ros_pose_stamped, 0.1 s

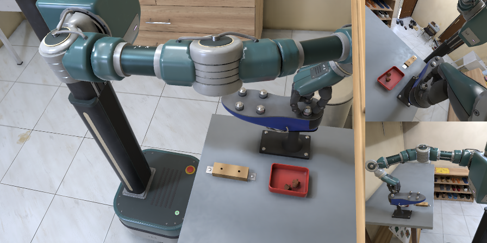R 583 -60 204, 0 1 -100, -98 -19 0, 15, tips 15 26 125, 15 68 126, 6 43 73, -10 40 65, -22 39 59. Base. Camera 545 -635 896, -29 55 -78, 95 28 -16
pose: {position: {x: 0.5830, y: -0.0604, z: 0.2037}, orientation: {x: -0.770, y: 0.638, z: 0.004, w: 0.003}}
gripper: {position: 0.0150}
thumb: {thumb_x: 0.0151, thumb_y: 0.0259, thumb_z: 0.1245}
index: {index_x: 0.0154, index_y: 0.0683, index_z: 0.1260}
middle: {middle_x: 0.0063, middle_y: 0.0435, middle_z: 0.0728}
ring: {ring_x: -0.0100, ring_y: 0.0405, ring_z: 0.0648}
little: {little_x: -0.0218, little_y: 0.0391, little_z: 0.0591}
base: {forward: 0.0000, left: 0.0000, turn_left: 0.000}

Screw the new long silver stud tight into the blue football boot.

pose: {position: {x: 0.5830, y: -0.0621, z: 0.2047}, orientation: {x: -0.908, y: 0.418, z: -0.003, w: 0.000}}
gripper: {position: 0.0152}
thumb: {thumb_x: 0.0151, thumb_y: 0.0254, thumb_z: 0.1245}
index: {index_x: 0.0153, index_y: 0.0685, index_z: 0.1260}
middle: {middle_x: 0.0063, middle_y: 0.0436, middle_z: 0.0731}
ring: {ring_x: -0.0100, ring_y: 0.0405, ring_z: 0.0656}
little: {little_x: -0.0216, little_y: 0.0392, little_z: 0.0593}
base: {forward: 0.0001, left: 0.0000, turn_left: 0.000}
